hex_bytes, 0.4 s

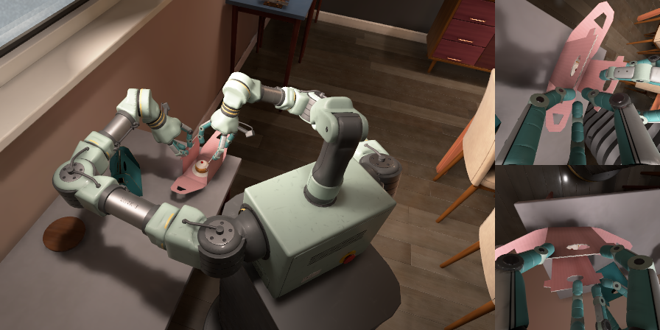R -44 837 815, -28 95 -11, -75 -29 -60, 79, tips 0 -48 146, 38 25 147, -42 24 147. L -143 830 798, 45 88 17, 71 -47 53, 14, tips 0 16 146, 11 -6 145, -14 -8 146. Base. Camera 1751, 6 75 66, 100 -8 0

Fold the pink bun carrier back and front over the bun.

64E8958DB79E6FA8817088008008008267F58018008008007E37F87F66B087A822DD580080080081F7EB80C800800800800800800
